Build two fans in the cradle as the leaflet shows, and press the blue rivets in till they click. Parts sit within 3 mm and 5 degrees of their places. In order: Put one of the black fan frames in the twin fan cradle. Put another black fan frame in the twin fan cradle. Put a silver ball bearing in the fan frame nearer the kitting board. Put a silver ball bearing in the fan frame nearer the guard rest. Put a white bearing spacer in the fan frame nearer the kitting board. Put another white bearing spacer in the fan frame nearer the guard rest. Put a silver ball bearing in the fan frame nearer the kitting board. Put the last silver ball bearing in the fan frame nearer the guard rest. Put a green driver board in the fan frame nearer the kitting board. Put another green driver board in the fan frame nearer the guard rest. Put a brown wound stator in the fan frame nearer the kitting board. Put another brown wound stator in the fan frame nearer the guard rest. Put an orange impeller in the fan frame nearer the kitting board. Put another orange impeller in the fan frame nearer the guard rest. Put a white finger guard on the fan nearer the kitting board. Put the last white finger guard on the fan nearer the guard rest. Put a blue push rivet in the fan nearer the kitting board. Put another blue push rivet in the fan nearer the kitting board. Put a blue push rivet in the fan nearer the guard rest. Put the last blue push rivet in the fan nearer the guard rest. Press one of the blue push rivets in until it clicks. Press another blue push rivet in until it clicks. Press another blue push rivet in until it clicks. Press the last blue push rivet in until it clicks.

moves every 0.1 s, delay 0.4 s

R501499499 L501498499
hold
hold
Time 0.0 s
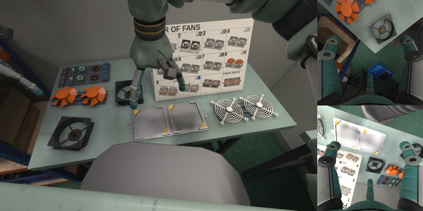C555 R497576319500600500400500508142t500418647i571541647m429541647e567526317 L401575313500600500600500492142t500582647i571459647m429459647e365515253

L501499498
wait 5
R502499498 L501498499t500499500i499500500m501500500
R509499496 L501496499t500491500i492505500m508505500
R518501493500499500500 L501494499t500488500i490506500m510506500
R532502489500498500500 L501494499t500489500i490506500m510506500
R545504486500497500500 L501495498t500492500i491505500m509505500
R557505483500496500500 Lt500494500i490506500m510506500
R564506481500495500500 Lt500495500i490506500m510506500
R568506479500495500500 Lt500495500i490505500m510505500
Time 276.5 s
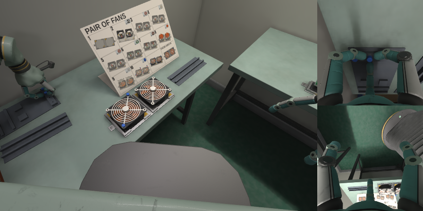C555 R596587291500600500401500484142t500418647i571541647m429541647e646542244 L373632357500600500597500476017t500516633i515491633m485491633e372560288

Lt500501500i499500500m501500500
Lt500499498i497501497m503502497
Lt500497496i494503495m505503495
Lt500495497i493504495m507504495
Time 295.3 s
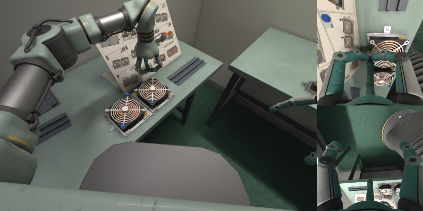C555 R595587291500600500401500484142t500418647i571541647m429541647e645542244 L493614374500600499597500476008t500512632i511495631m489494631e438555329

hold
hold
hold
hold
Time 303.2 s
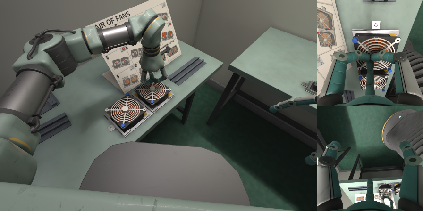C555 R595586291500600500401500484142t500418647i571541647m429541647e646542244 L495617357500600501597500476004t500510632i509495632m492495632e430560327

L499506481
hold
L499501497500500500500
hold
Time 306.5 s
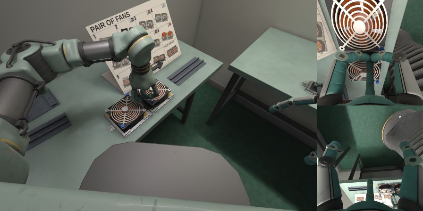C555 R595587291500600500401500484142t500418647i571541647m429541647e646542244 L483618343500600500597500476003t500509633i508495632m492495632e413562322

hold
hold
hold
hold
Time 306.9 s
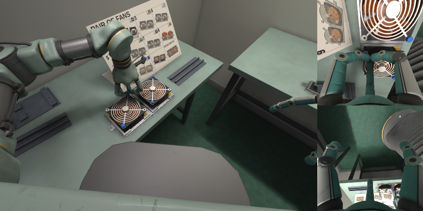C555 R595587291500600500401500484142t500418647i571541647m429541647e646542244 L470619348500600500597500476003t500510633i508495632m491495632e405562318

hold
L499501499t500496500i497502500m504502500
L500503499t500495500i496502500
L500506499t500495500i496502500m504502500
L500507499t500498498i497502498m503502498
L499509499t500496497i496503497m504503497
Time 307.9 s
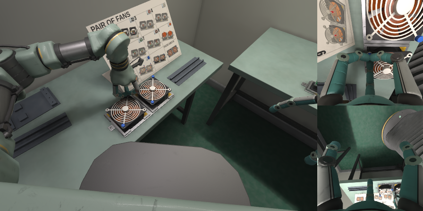C555 R595587291500600500401500484142t500418647i571541647m429541647e646542244 L469621348500600500597500476000t500507633i507496633m493496633e405564318

L498519499m520512482
Li480512482
hold
hold
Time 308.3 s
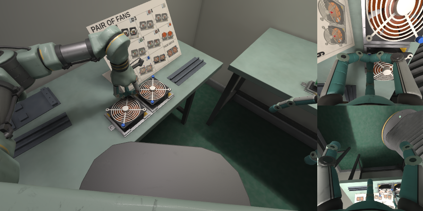C555 R595587291500600500401500484142t500418647i571541647m429541647e646542245 L469622349500600501597500476000t500505631i506496631m494496631e405564319

L498508498
L498498496t500490493i485509488m515509488
L498489486t500498498i495504496m505503496
L499482472t500504501i502499501m498499501
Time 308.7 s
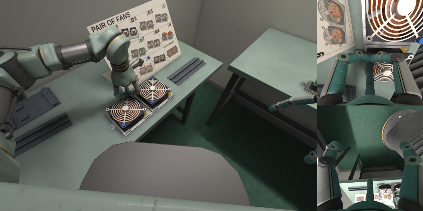C555 R595587292500600500401500484142t500418647i571541647m429541647e645542246 L469622350500600502597500476000t500505631i506496631m494496631e405565319

L499481455t500504501i503499501m497498501
L500485441
L500493434
L500497433e492511493
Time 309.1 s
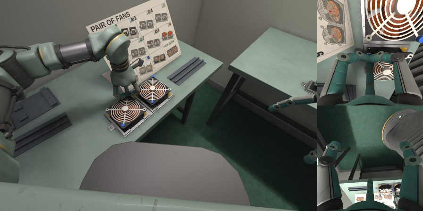C555 R595587291500600500401500484142t500418647i571541647m429541647e646542244 L469621346500600500597500476000t500507632i506496632m494496631e404563317

L500499438
L500501444
L499504456
L499507469
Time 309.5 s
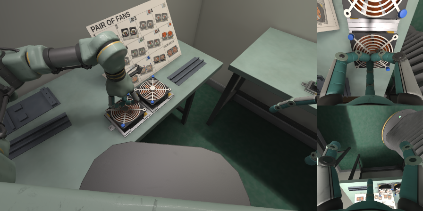C555 R595587291500600500401500484142t500418647i571541647m429541647e646542244 L469617326500600501597500476004t500510633i508495632m491495632e400563315

L499507482
hold
hold
hold
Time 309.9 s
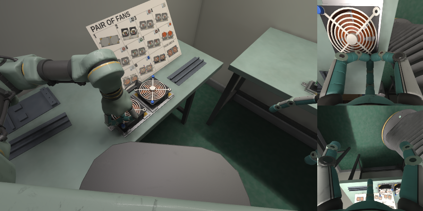C555 R595587291500600500401500484142t500418647i571541647m429541647e646542244 L469618313500600501597500476004t500510633i508495632m491495632e399566314

hold
L500501499t500496500i496502500m503502500
L500503499t500495500m504502500
L500505499t500495500i496502500m504502500
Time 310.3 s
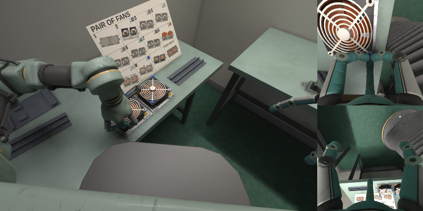C555 R595587291500600500401500484142t500418647i571541647m429541647e646542244 L469620311500600500597500476003t500509633i508496633m492495632e399568314

L499507499t500499499i498501499m501501499
L499508499t500497497i495503496m504503497
L499510499t500494496i492505494m507505494
L499513499t500488492i485509488m515509488
L499516499t500483488i480513481m520512481
L498517498
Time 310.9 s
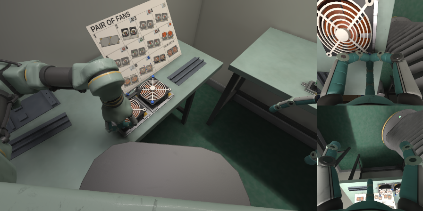C555 R595587291500600500401500484142t500418647i571541647m429541647e646542244 L469621311500600500597500476000t500507633i506496633m493495633e399569314

L498517498
L498518498
hold
Lm520512484
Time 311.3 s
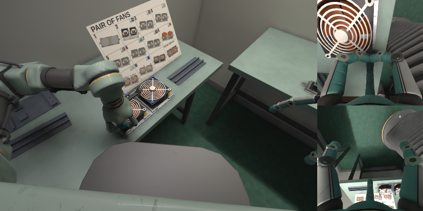C555 R595587291500600500401500484142t500418647i571541647m429541647e646542245 L469622312500600501597500476000t500505631i505495631m494496631e399569314

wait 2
L498505498t500489493i484511487m516510488
L498492498t500504502i499502500m501501500
L498475498t500523508i520490508m481489508
L498457499t500530508i528485509m473485509
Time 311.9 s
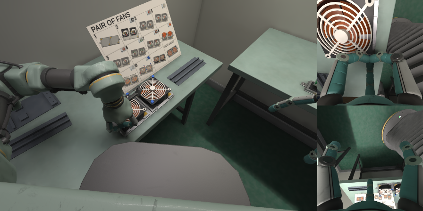C555 R595587292500600500401500484142t500418647i571541647m429541647e645542246 L469622313500600501597500476000t500505630i505495630m494496630e399569315

L496442503t500526505m476486507e500465506
L493438508
L489439515
L487443520i502499500
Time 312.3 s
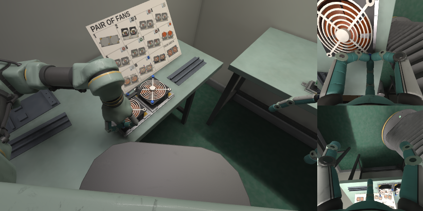C555 R595586291500600500401500484142t500418647i571541647m429541647e646542244 L469615311500600500597500476040t500529638i524486639m476486638e400566314

L486448522
L487455520
L489464515t500501501
L491474511
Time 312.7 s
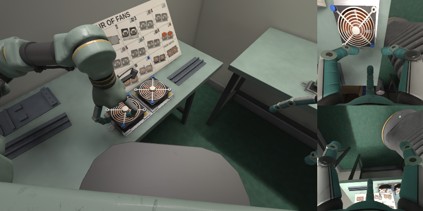C555 R595587291500600500401500484142t500418647i571541647m429541647e646542244 L467600315500600500597500476059t500537639i533481640m468482639e398554315

L494484506
hold
hold
L499498500
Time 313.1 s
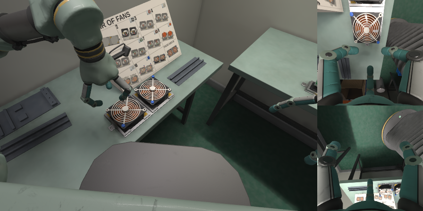C555 R595587291500600500401500484142t500418647i571541647m429541647e646542244 L463587321500600500597500476060t500538639i533481640m467481639e396545313

hold
hold
hold
hold
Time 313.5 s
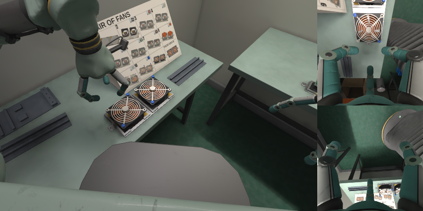C555 R595587291500600500401500484142t500418647i571541647m429541647e646542244 L463586322500600500597500476060t500538640i533481640m467481639e395543313

L500500499
hold
hold
hold
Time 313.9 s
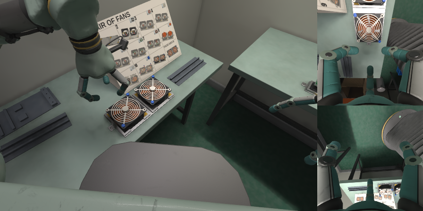C555 R595587291500600500401500484142t500418647i571541647m429541647e646542244 L463585322500600500597500476060t500538640i533481640m467481639e395543313

hold
hold
hold
hold
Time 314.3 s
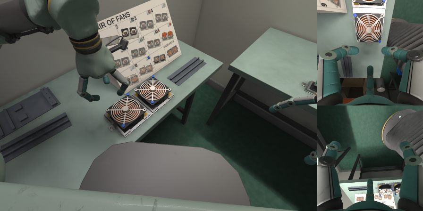C555 R595587291500600500401500484142t500418647i571541647m429541647e646542244 L463586322500600500597500476060t500538640i533481640m467481639e395543313

done
